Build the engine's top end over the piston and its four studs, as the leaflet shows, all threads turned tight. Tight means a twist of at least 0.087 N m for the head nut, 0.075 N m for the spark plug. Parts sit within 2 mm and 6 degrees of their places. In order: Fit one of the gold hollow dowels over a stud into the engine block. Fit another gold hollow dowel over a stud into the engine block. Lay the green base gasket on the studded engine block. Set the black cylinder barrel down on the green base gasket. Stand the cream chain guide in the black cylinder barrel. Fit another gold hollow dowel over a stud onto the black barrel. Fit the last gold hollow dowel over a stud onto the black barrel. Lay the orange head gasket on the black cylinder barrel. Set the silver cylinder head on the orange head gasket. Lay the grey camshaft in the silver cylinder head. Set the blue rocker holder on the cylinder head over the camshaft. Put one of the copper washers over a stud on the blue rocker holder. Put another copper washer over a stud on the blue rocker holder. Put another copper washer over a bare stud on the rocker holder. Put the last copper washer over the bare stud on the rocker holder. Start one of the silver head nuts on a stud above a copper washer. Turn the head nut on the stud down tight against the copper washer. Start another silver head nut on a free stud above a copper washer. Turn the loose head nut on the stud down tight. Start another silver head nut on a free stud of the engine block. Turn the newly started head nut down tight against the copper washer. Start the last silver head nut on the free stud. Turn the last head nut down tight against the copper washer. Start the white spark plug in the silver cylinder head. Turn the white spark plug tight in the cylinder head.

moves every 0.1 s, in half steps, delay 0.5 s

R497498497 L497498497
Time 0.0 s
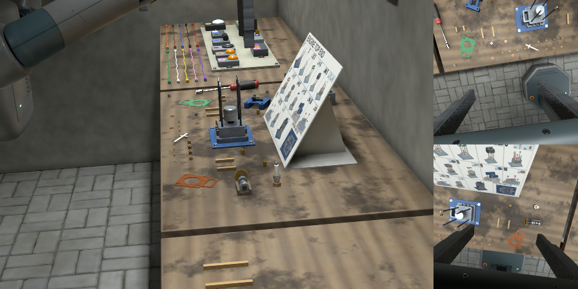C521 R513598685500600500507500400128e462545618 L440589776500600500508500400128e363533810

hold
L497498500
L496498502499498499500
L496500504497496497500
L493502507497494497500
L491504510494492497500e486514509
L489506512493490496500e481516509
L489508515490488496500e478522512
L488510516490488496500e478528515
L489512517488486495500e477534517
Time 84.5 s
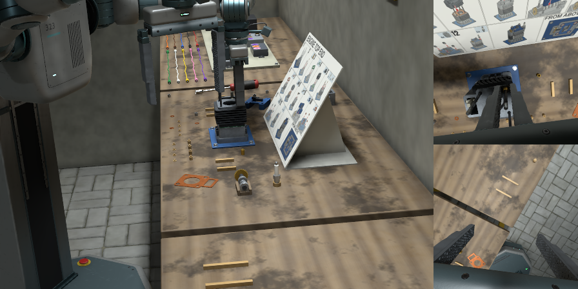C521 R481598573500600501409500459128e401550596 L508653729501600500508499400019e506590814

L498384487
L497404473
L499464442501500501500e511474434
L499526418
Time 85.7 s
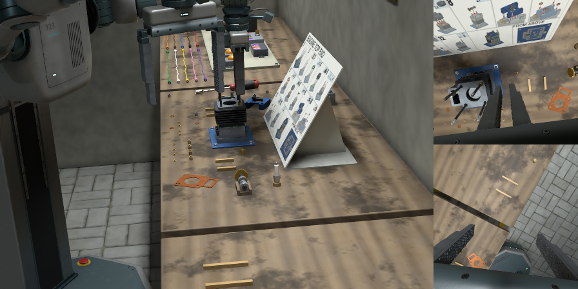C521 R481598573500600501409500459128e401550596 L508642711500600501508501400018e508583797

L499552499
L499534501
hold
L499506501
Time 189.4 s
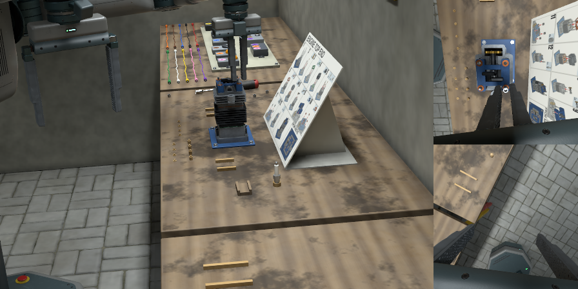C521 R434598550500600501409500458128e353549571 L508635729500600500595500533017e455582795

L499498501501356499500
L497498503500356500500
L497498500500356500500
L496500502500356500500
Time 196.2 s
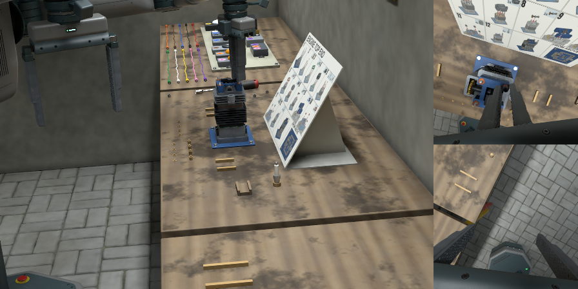C521 R434598550500600501409501458128e353549571 L508635729500600500558500418017e455583795

L497498500500356500500
L497498500500356500500
L497498500500356500500
L497498500500356500500
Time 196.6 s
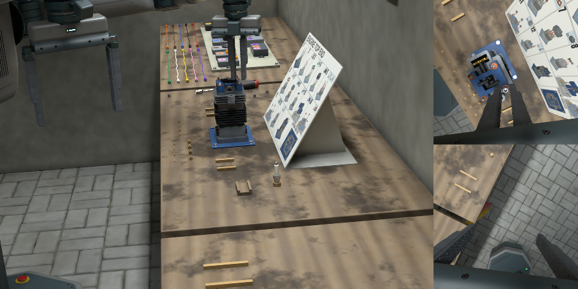C521 R434598550500600501409500458128e353550571 L508635729500600500599500488017e455582795

L499498501500356500500
L499498501501356499500
L499498501501356499500e502496491
L497498500500356500500
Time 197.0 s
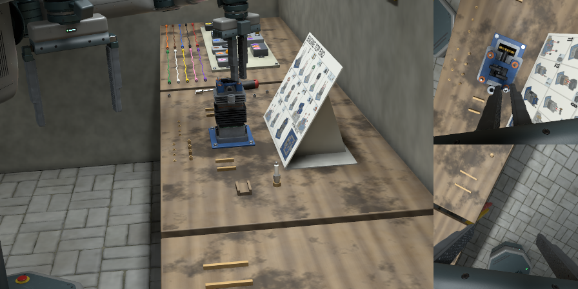C521 R434598550500600501409500458128e353550571 L508635729499600500576500565017e455582795

L497498500500356500500
L497498500500356500500
L499498501500356500500
L497498500500366500500
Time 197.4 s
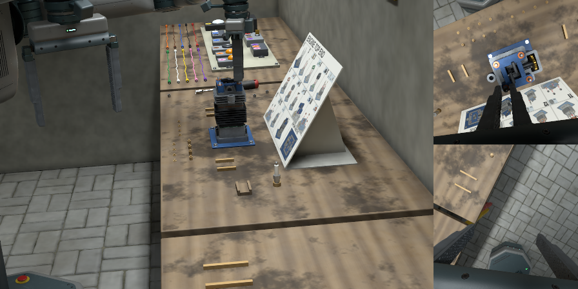C521 R434598550500600501409500458128e353550571 L508635729499600500503500600017e455583795

L497498500500406500500
hold
hold
hold
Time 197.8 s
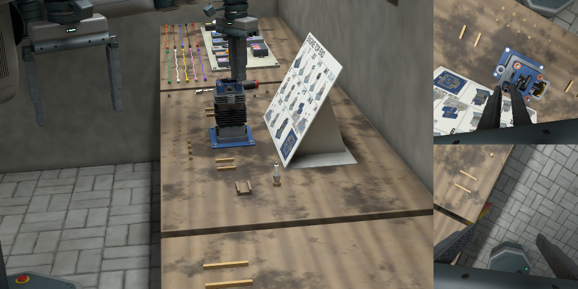C521 R434598550500600501409500458128e354550572 L508635729500600500428500570017e455582795

hold
L499498501500500500483
hold
L499498501
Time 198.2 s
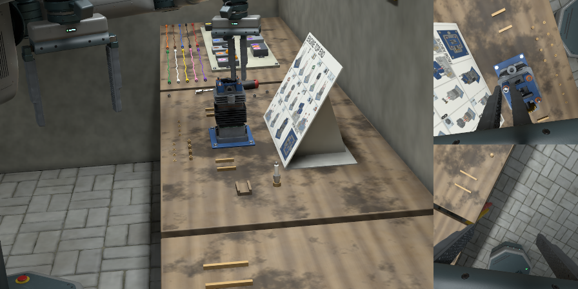C521 R434598550500600501409500458128e354550572 L508635729500600500401500517017e455582795

L499498501500528500500
L499498501500574500500
L499498501500614500500
L499498501499634499500e503496494
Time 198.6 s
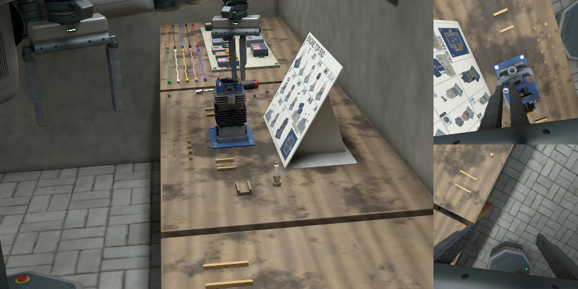C521 R434598550500600501409500458128e354550572 L508635729500600500401500515009e455582795

L499498501499642499500
L499498501499644499500
L499498501500644497500
L499498501500644497500
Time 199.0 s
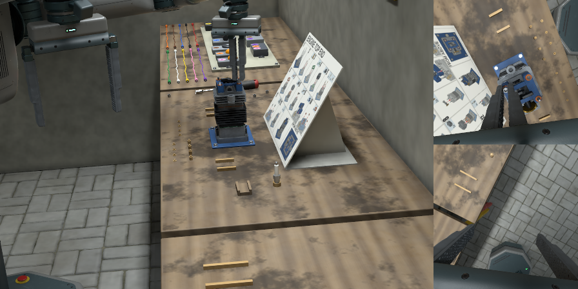C521 R434598550500600501409501458128e354550572 L508635729499600500403499522009e455582795

L499498501499644499500
L499498501500644500500
L500498500500644500500
L500498500500644500500
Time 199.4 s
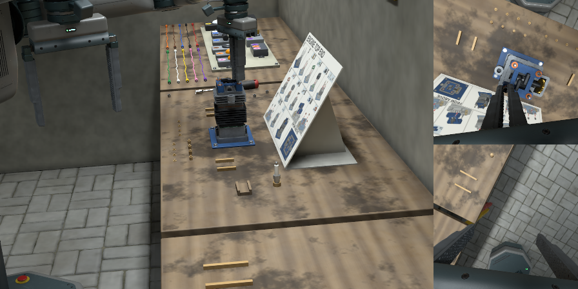C521 R434598550500600501409501458128e353550571 L507635729499600500454500589009e455582795

L500498500500644500500
L500498500499644499500
L499498499499644499500e501496496
L499498499499644499500
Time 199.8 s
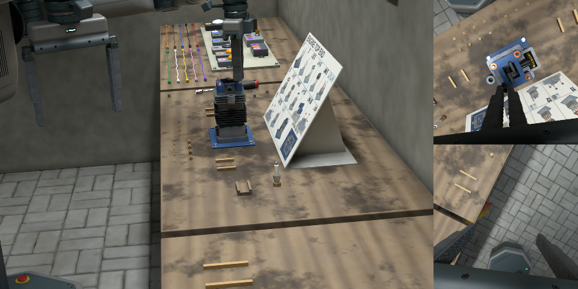C521 R434598550500600501409500458128e353550571 L507635729500600500524500597009e455582795

L499498499500644500500
L499498499500644500500
L497498500500644500500
L497498500500644500500
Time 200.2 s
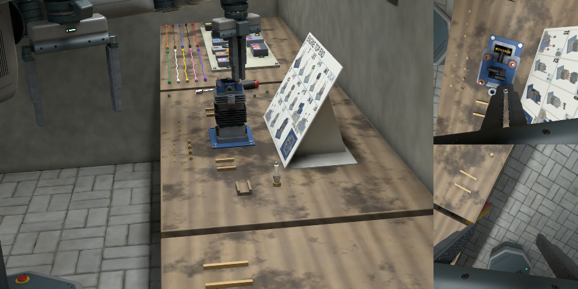C521 R434598550500600501409501458128e353550571 L508635729500600501592500538009e456583795

L497498500500644500500
L497498500500644500500
L497500500500644500500
L497500500500644500500
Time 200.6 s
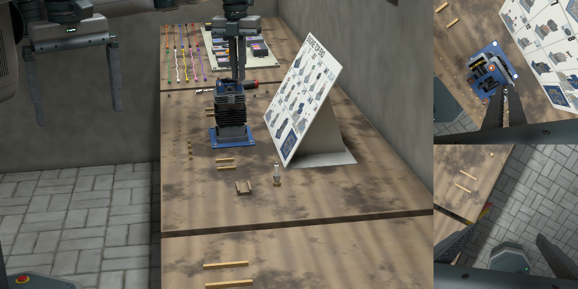C521 R434598550500600501409500458128e353550571 L508635729500600500591500458009e455582795

L497500500500644500500
L497500500500624500500e501496496
L497500500500580500500
hold
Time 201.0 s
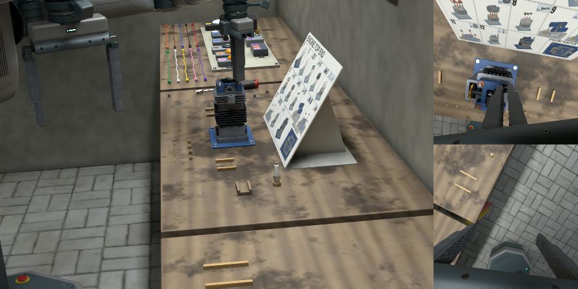C521 R434598550500600501409500458128e353550571 L508635729500600500530500405009e455583795

hold
hold
hold
L497498500500500500510
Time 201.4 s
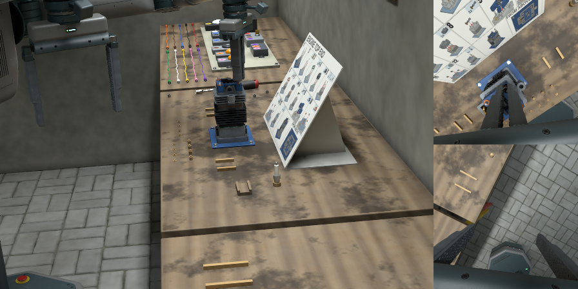C521 R434598550500600501409500458128e353550571 L508635729500600500459500409009e455583795

L497498500500500500508
hold
hold
L499498501500494500500
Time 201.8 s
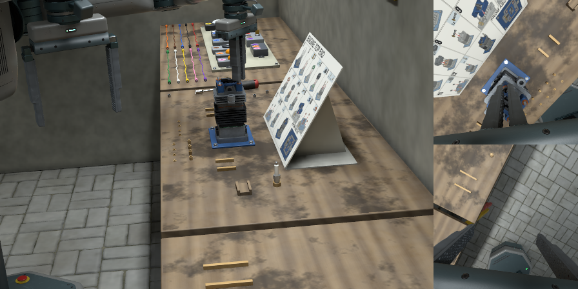C521 R434598550500600501409500458128e353549571 L508635729500600500438500422009e455582796

L499496501500458500500
L499494501500414500500
L497494500500378500500
L497496500500362500500
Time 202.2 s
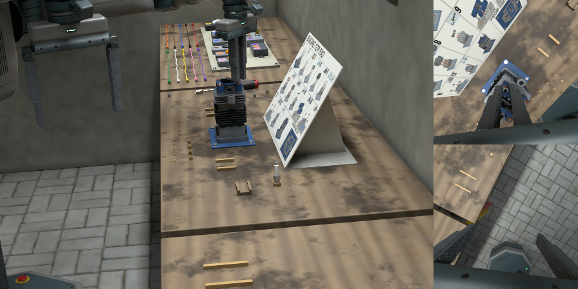C521 R434598550500600501409500458128e353549571 L508635729500600500437500422017e455582796

L497498500500358500500
L497498500500356500500
L499498501500356500500
L497498503500356500500
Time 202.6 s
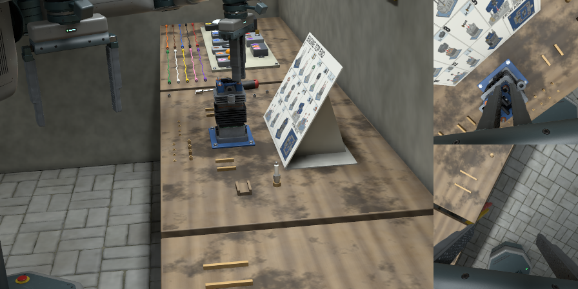C521 R434598550500600501409500458128e353549571 L508635729500600500454500411017e455582795

L496500502500356500500e500498497
L497498500499356499500
L497498500499356499500
L499498501500356500500
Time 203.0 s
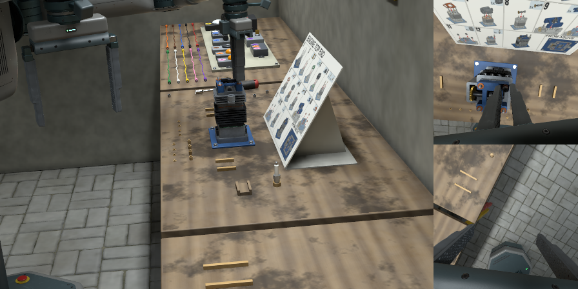C521 R434598550500600501409500458128e353549571 L508635729500600500541500409017e456582795

L499498501500356500500
L497498500500356500500
L497498500500356500500
L497498500500356500500
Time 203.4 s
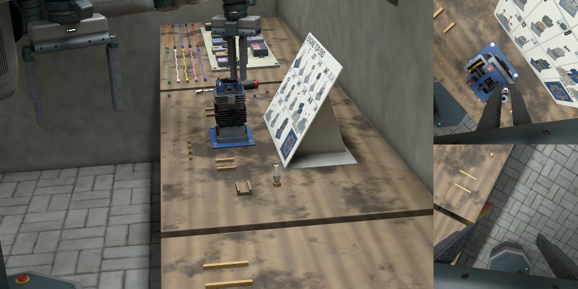C521 R434598550500600501409500458128e353549571 L508635729500600500595500469017e455582795

L497498500500356500500
L497498500500356500500
L497498500500356500500e502498491
L497498500500356500500
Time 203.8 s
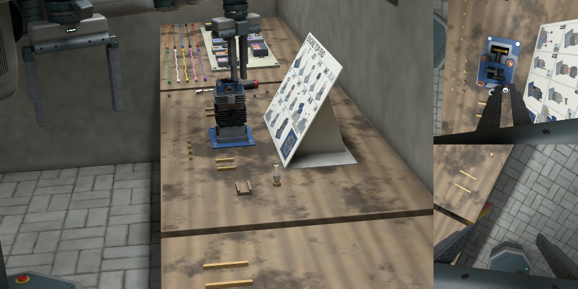C521 R434598550500600501409500458128e353549571 L508635729500600500587500550017e456582795

L499498501500356500500
L499498501500356500500
L499498501500356500500
L497498500500356500500
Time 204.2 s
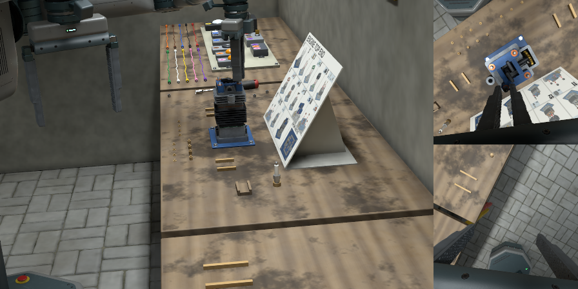C521 R434598550500600501409500458128e353549571 L508635729500600500522500598017e456583795

L497498500500358500500
L497498500500388500500
L497498500500434500500
hold
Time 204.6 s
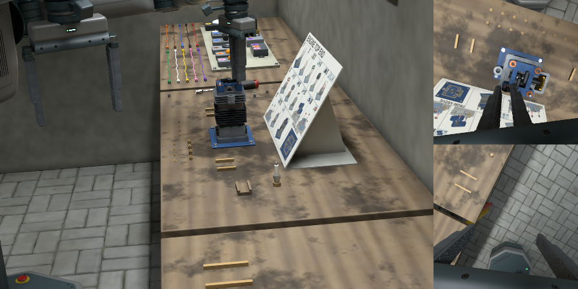C521 R434598550500600501409501458128e353550571 L508635729500600500443500582017e455583795

hold
hold
hold
L499498501500500500483
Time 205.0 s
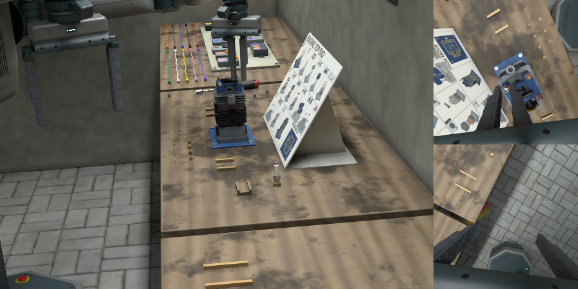C521 R434598550500600501409500458128e353550571 L508635729500600500402500521017e455583795

hold
hold
L499498501
L499498501500514500500
L499498501501554499500
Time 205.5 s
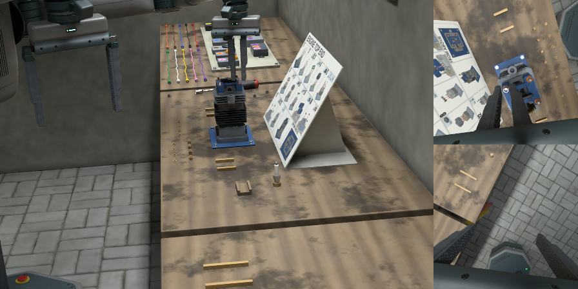C521 R434598550500600501409500458128e353550571 L508635729500600500401500515017e455583795

L499498501501598499500
L499498501501628499500
L499498501500640500500
L499498501500642500500
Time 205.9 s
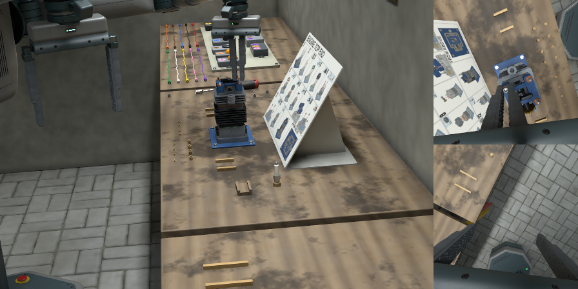C521 R434598550500600501409501458128e353550571 L508635729500600500401500515009e455583795

L499498501499644499500
L499498501499644499500
L499498501499644499500
L499498501500644500500
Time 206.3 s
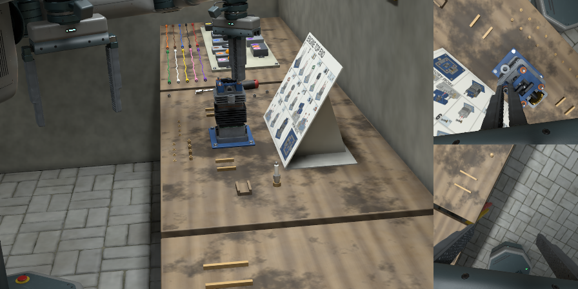C521 R434598550500600501409501458128e353550571 L507635729500600500423500564009e456583795

L499498501500644500500
L500498500500644500500
L500500500500644500500e501496493
L500500500499644499500
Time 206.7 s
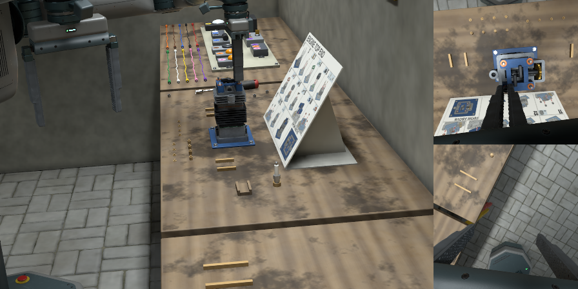C521 R434598550500600501409500458128e353550571 L507635729500600500495500600009e456584795

L500500500499644499500
L497500500499644499500
L497500500500644500500
L497500500500644500500
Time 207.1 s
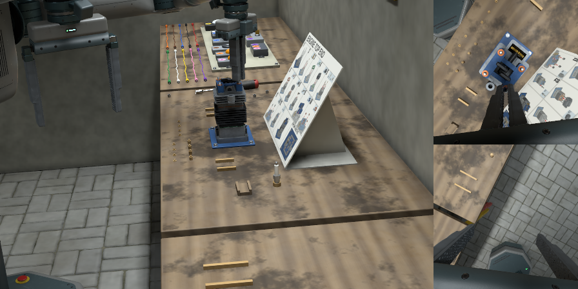C521 R434598550500600501409501458128e353550571 L507635729499600500571500571009e456584795

L497500500500644500500
L497500500500644500500
L497500500500644500500
L497500500500644500500
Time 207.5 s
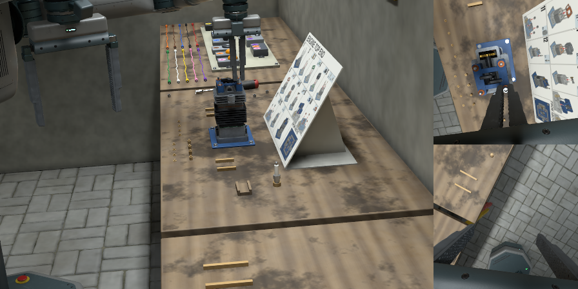C521 R434598550500600501409501458128e353550571 L508635729500600500600500496009e455583795

L497500500500644500500
L497500500500644500500
L497500500500644500500e502496491
L497500500500636500500
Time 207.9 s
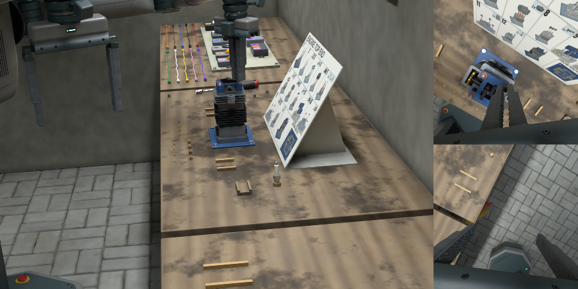C521 R434598550500600501409500458128e353550571 L508635729500600500564500423009e456583795

L497500500500598500500
L497500500500554500500
hold
hold
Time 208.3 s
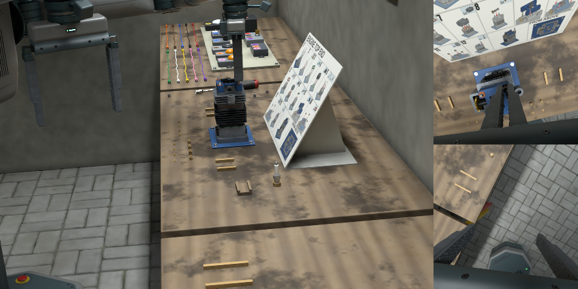C521 R434598550500600501409500458128e353550571 L508635729500600500487500401009e456584795

hold
hold
L497500500500500500510
L497500500500500500505
